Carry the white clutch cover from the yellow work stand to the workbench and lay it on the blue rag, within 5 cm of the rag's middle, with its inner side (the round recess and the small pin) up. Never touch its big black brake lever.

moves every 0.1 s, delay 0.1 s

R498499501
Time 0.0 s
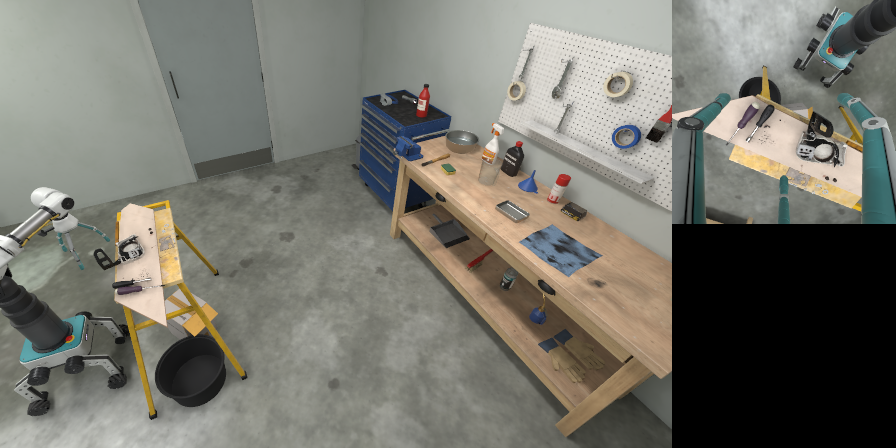C541 R220764516500600500464500593175t500404700i583548700m417548700e199705431

R500499510500499500500t500506500i495497500m505497500
R501500524500498500500t500512500i490494500m510494500
R504501541500496500500t500512500i490494500m510494500
R505504554500495500500t500505501i494497502m506497502
R505508561500495499500t500520503i474485504m526485504
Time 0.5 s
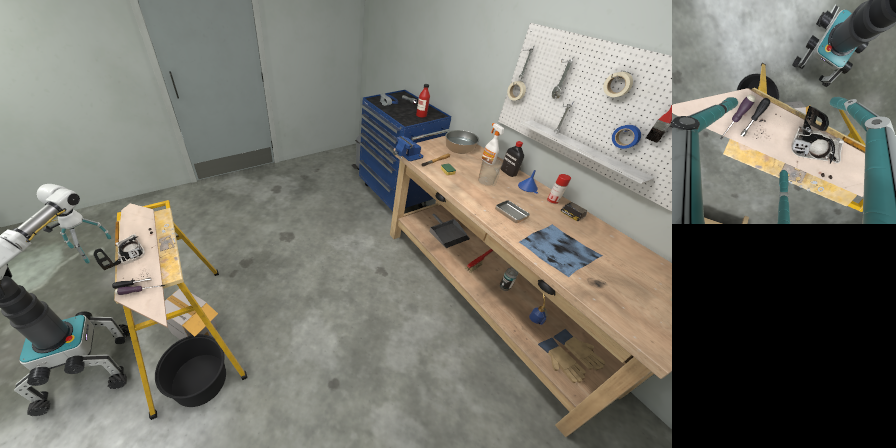C541 R222765527499600500460500592154t500417700i572542700m428542700e203703442

R505513562500495499500t500504501i495497501m505497501
R505519560500495499500t500517501i479488501m521488501
R506524557501494499500t500490497i514508496m486508496e511506551
R505532552501494499500
R504539547501494499500
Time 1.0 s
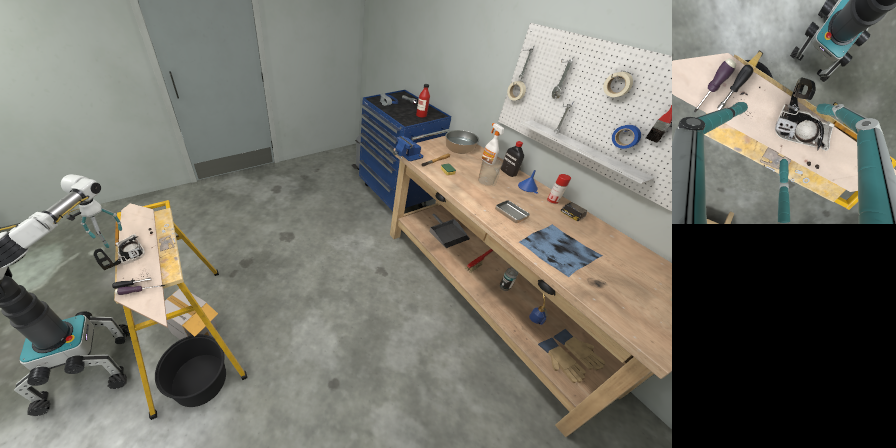C541 R225773551500600499454500589132t500425701i561535702m439535702e208704462

R503546540501495500500
R503551533501495500500t500499500
R502554524501495499500
R500553517501494499500
R500548510501495499500
